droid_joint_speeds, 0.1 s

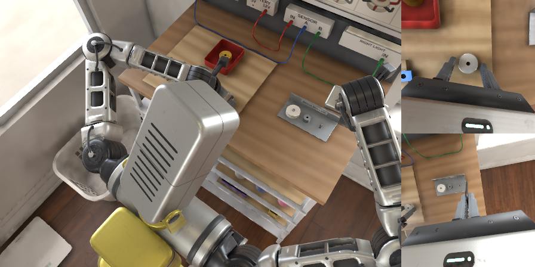R joints 121 46 -82 95 -86 100 -136, 485 -219 227, 46 0 -89, 9 -100 4, 4. L joints 114 45 -106 121 -101 70 67, 457 132 26, 47 -10 -88, -21 -98 0, 58. Torso joints 242. Base. Camera -25 -228 901, 33 34 -88, 63 -78 -7

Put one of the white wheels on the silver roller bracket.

[0.00, 0.00, 0.00, 0.00, 0.00, 0.00, 0.00, 1.00, -0.01, -0.01, 0.00, -0.01, 0.00, 0.00, 0.00, 0.84, 0.000, 0.000, 0.000, 0.00]
